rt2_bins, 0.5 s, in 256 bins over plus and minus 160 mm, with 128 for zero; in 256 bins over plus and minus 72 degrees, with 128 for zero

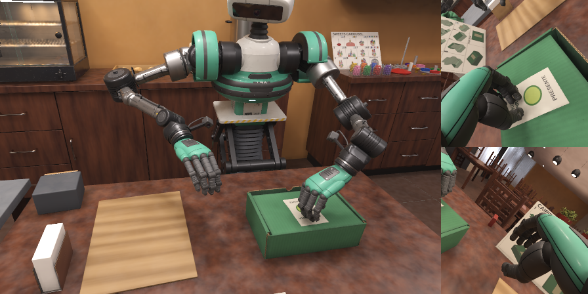R 551 -255 931, 47 19 -86, 80 31 51, 41, tips 15 18 124, 21 75 125, 4 75 125, -12 76 121, -27 78 109. L 586 11 855, 1 -4 -100, -12 99 -4, 12, tips 13 -33 124, 21 -60 125, 4 -61 125, -13 -61 122, -28 -63 109. Base. Camera 1144 -342 1331, -88 17 -44, 18 98 2

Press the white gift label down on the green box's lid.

0 128 128 128 128 128 128 145 128 128 128 128 128 128 128 128 128 128 128 128 128 128 128 92 126 129 128 128 128 225 130 129 128 128 128 128 128 128 128 128 128 128 128 128 128 128 128 128
